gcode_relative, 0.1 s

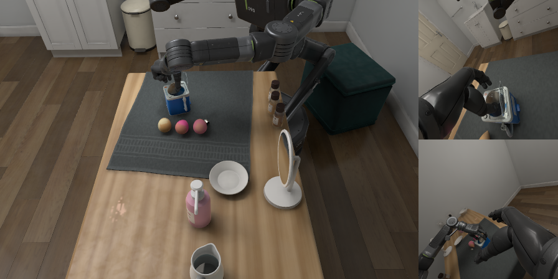R 481 -149 319, 27 89 -36, 96 -29 0, 96, tips 15 -12 123, 21 106 124, 4 106 125, -13 107 122, -28 104 102. L 633 45 98, -9 -9 -99, 15 98 -11, 45, tips 16 -16 125, 23 -76 125, 6 -75 125, -10 -40 65, -21 -39 59. Camera 1149 762 751, -47 -50 -73, -71 70 -2

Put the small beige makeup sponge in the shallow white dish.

T2 G91 G1 X-0.2 Y0.7 Z-0.1 A0.4 B-0.1 C0.1 S36.2
T2 M100 (thumb) -0.5 -1.5 0.0
T2 M100 (index) 0.0 1.2 0.0
T2 M100 (middle) 0.0 1.1 0.0
